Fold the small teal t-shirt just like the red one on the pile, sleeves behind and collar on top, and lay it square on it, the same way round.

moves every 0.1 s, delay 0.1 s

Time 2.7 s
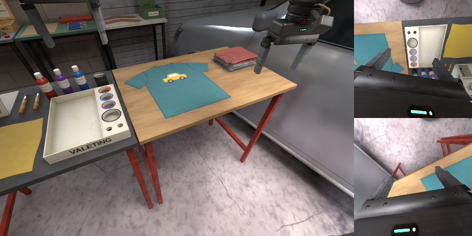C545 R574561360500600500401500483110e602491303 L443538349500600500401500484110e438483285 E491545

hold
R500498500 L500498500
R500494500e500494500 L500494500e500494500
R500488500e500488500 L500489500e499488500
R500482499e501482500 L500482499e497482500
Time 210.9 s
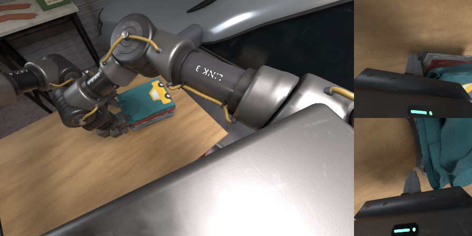C560 R446659324514597522589478540000e483557324 L432659357530594517586466539000e394562293 E475560

hold
hold
R502500501 L502500501
R503500501 L503500502
R504501502 L505501503
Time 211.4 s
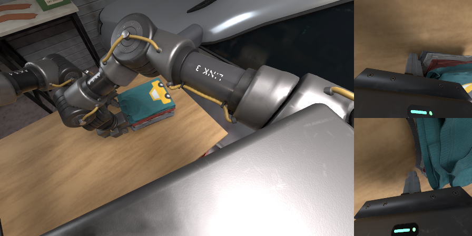C560 R446659324514596522589478540000e484557324 L432659357530594517586466539000e395562293 E475560

R505501502 L506501503
R506501503 L507501503
R506500503 L507500503
R506500503 L506500502
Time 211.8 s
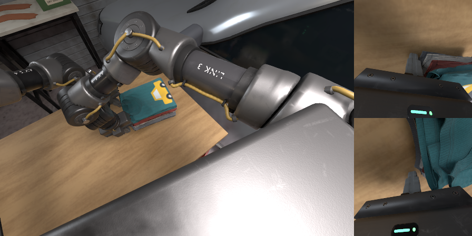C560 R448659325514597522589478540000e485557326 L435659358530594517586466539000e397562294 E475560

R506501503 L505500502
R506501503500500499500 L505501502
R506501504500499499500 L505501503500499500500
R506500504 L505500503
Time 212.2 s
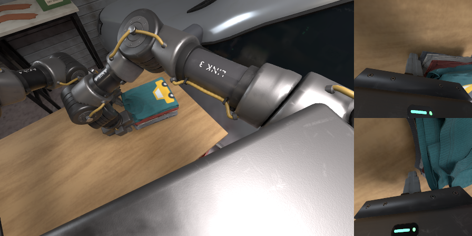C560 R450659326515596522589477540000e486557327 L436659359530594517586466539000e398563295 E475560

R507500504500498500500 L504500503500498500500
R506500504500498500500 L504500502500498500500
R506500503500498500500 L503500501500497500500
R506500503500498500500 L503500502
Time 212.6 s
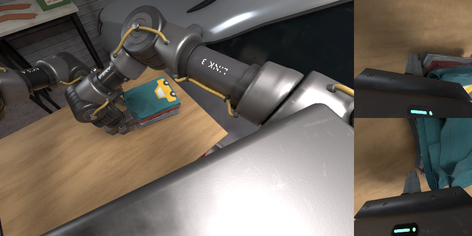C560 R452659327514596522588477542000e487556329 L438659360529594518585466541000e400563295 E475560

R506500503500497500500 L503500502500498500500
R506500503 L503500502500498500500
R506500504500498500500 L503500502500498500500
R506500503500498500500 L503500502500498500500
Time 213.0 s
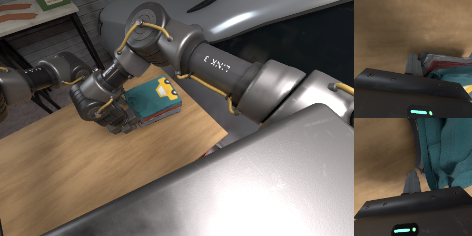C560 R455659328513596523587477545000e489556331 L439659361529594519583466543000e400564296 E475560

R505500503500498500500 L503499502500498500500
R505500503500498500500 L503499502500498500500
R505500503500498500500 L502499501500498500500
R504500502 L501500501
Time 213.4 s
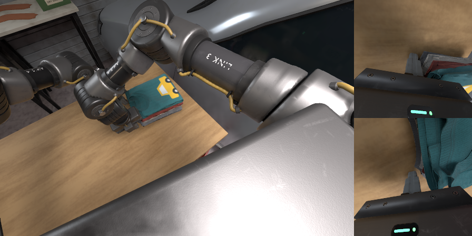C560 R457659330513597523585478548000e492555333 L440659362528594520582466546000e401564296 E475560

hold
hold
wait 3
R501500501 L500500500500499500500
R503500502500499500500
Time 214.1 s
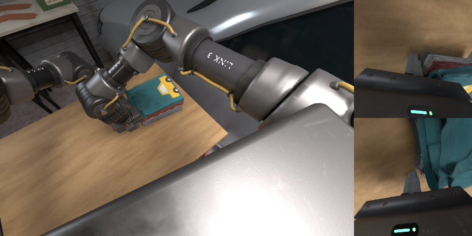C560 R457659330512597523585478548000e492555334 L440659362528594520582466547000e401564296 E475560

R504500502500498500500 L501500500500498500500
R505500502500498500500
R506500502500498500500 L502500501500498500500
R506500503500498500500 L502500501500498500500
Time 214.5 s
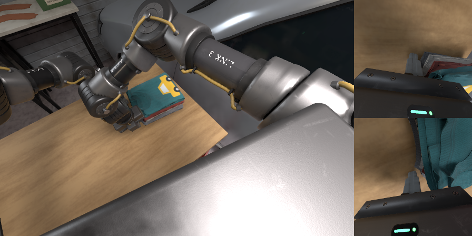C560 R459659331512597523584478550000e493554335 L440659362528594520581466548000e401564296 E475560

R506500503500498500500 L502500500500498500500
R506500503500498500500 L501500500500498500500
R506500503500498500500 L501500500500498500500
R506500503500498499500 L501500501500498500500
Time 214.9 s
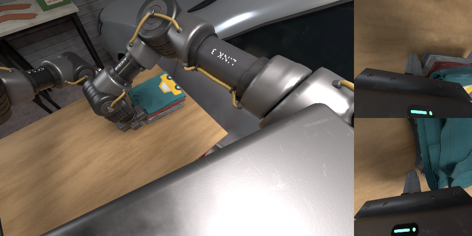C560 R461659332511597524582478552000e495554337 L441659362527594521579466551000e401565296 E475560

R506500503500498499500 L502500501500498501500
R506500503500498500500 L501500501500498501500
R505500503500498500500 L501499500500498500500
R505500503 L501499500500498500500
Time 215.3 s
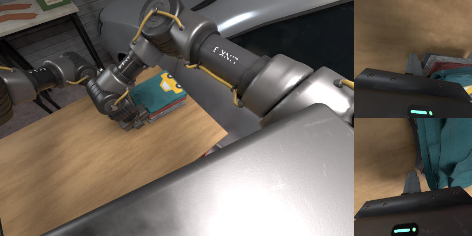C560 R463659333511597524581477555000e497553338 L441659362526594522578466553000e402565296 E475560

R503500501500499500500 L501500500
hold
hold
hold
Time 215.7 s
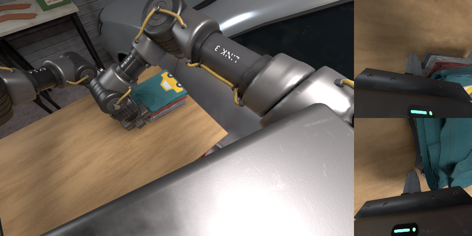C560 R464659333511597524580478555000e498553339 L442659362526594522577466554000e402565296 E475560

R495498496 L494498496
R489496491500500501500 L488495491e486491495
R483491485 L482490486500500501500
R481486482500500502500 L480485484499500501500
R482479482 L480480483498500502500
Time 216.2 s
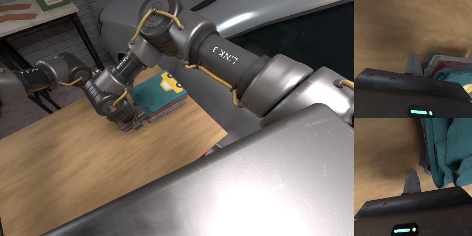C560 R461658330510597524580478555000e495553336 L438658359525594522578467554000e397562294 E475560

R485474483 L482473485498500502500
R489470485500500501500e492476491 L486470487498500502500
R491468486500499502540 L488467488498500502540
R494467488501499502540 L491467489498500502540
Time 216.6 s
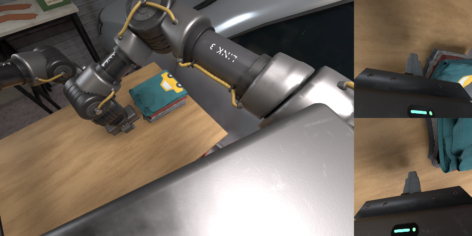C560 R454649323508597524581480555000e491547332 L431649354523595520578470554000e389554290 E475560

R497467489501500501540 L493467490498500502540
R499468490501500501540e499467492 L495469491498501502540
R501468491500500501540e500464491 L496468492499501502540
R502467491501500501540e502466492 L497467493499500502527
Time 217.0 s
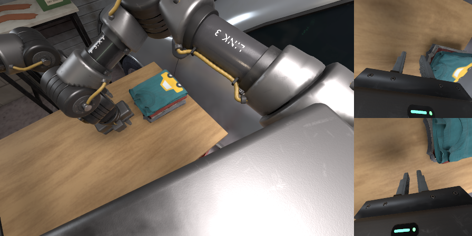C560 R453636319506597525581481556027e490536330 L427636350520596518579473555044e385544287 E475560

R501467490500500501528e504472494 L497466492
R501467491501500501500e505471493 L498466493498500501500
R501466492e505464488 L498466493498500501500
R502465492501500501500e506463487 L499466494498500502500
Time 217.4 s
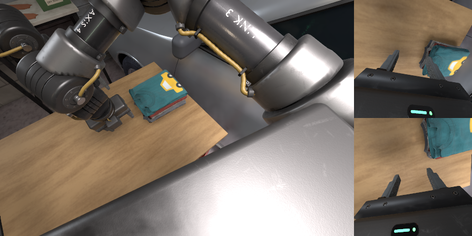C560 R453623316504596526581482556070e492523327 L426622347518597517580475555071e383534285 E475560

R503465492 L500466493499500502500
R502471493500499501500 L501471495
R501478495 L501478497499500501500
R501489498500500500500 L500488499
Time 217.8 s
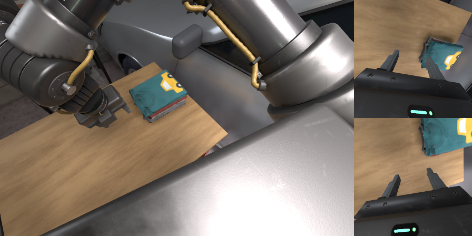C560 R454609312502596527581482556070e495509323 L426609344516597516580478556071e384524282 E475560

L500496500
R500500500
hold
hold
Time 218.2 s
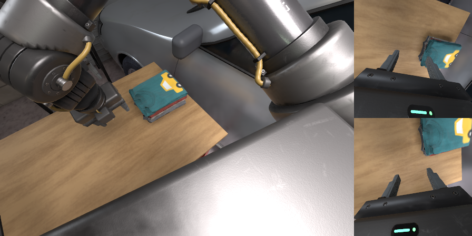C560 R454607312502596527581482556070e495509323 L426607344516598515580479556071e384524282 E475560

hold
hold
hold
hold
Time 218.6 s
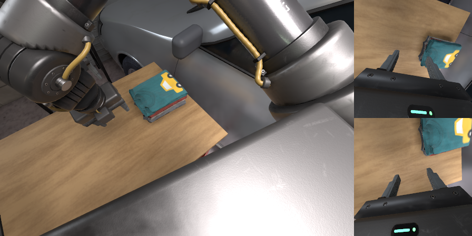C560 R454607312502596527581482556070e495509323 L426607344515598515580479556071e384524282 E475560

hold
hold
hold
hold
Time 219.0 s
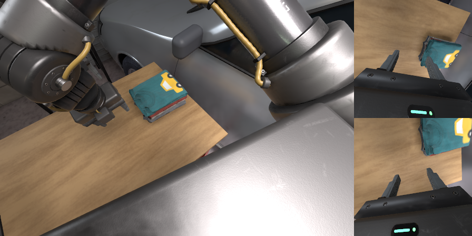C560 R454607312503596527581482556070e495509323 L426607344516598515580479556071e384524282 E475560

done
